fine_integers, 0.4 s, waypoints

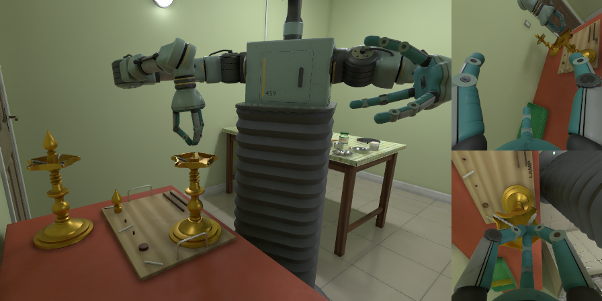R 338 -205 294, -5 11 -99, -39 91 12, 1, tips 0 -10 145, 7 4 145, -6 4 145. L 412 225 452, 25 -96 -10, -88 -18 -43, 142, tips 0 82 147, 71 -41 147, -71 -41 147. Base. Camera 974 185 459, -88 -40 -25, -41 91 1
33804,-20504,29373,6239,-30460,-1846,96,0,-995,14548,663,446,14470,-602,448,14487,41160,22543,45174,12632,-15379,16266,14210,0,8201,14657,7108,-4104,14653,-7108,-4104,14653,0,0,0

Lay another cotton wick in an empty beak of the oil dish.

33888,-19945,28706,6224,-30468,-1942,0,0,-623,14376,347,188,14268,-287,186,14279,41049,22443,45254,12625,-15411,16276,14210,0,8202,14656,7110,-4105,14652,-7110,-4105,14652,10,11,3
